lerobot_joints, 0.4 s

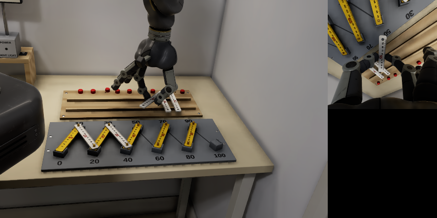R joints 9 45 7 101 -16 40 -98, 613 -30 70, 0 3 -100, 4 100 3, 14, tips 0 -21 176, 30 112 167, 0 16 178, -30 112 167. Torso joints 784. Camera -144 -406 520, 79 35 -50, 45 -89 10
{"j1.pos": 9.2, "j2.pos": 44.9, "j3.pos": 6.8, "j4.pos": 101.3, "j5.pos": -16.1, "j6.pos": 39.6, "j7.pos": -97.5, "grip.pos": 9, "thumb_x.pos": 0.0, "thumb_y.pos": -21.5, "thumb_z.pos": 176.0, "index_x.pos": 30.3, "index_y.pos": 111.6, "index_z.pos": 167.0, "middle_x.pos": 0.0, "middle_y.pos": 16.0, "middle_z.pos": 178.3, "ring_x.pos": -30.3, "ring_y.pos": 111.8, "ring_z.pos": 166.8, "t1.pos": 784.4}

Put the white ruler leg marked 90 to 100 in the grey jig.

{"j1.pos": 8.4, "j2.pos": 44.1, "j3.pos": -2.3, "j4.pos": 101.6, "j5.pos": -5.1, "j6.pos": 39.4, "j7.pos": -77.0, "grip.pos": 0, "thumb_x.pos": 0.0, "thumb_y.pos": -17.9, "thumb_z.pos": 175.0, "index_x.pos": 30.3, "index_y.pos": 111.5, "index_z.pos": 167.1, "middle_x.pos": 0.0, "middle_y.pos": 10.2, "middle_z.pos": 176.5, "ring_x.pos": -30.3, "ring_y.pos": 111.5, "ring_z.pos": 167.0, "t1.pos": 783.8}
